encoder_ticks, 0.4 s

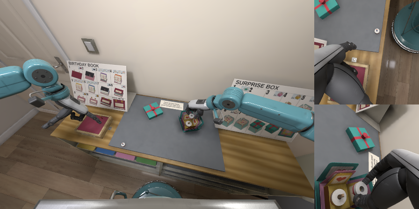R joints 68 57 -76 110 66 -48 0, 495 -194 108, 3 -5 -100, 61 79 -2, 12, tips 15 28 124, 15 66 126, 7 45 63. L joints 101 69 -96 113 95 -89 -9, 377 350 203, -47 44 -76, -40 66 63, 96, tips 17 31 114, 27 -143 97, 5 -40 64. Torso joints 245. Base. Head 0 50. Camera 170 0 594, 64 0 -77, 0 -100 0
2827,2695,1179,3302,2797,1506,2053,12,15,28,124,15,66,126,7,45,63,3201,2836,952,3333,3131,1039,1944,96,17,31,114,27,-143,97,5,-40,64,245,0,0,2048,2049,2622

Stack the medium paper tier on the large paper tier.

2821,2698,1179,3315,2785,1502,2070,0,16,35,123,16,59,124,7,45,63,3201,2835,952,3333,3131,1039,1944,96,18,32,114,27,-143,97,5,-40,64,245,0,0,2048,2049,2622
